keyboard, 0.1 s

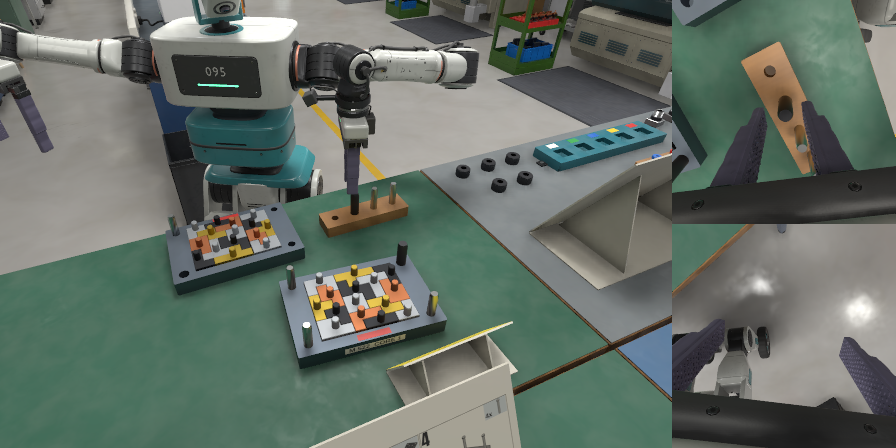R -680 419 821, 0 100 0, -92 0 39, 128. L 25 523 796, -1 100 -1, -9 0 100, 40. Base. Camera 638, -1 63 78, 100 2 0

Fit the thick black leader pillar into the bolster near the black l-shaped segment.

L> d1 f1
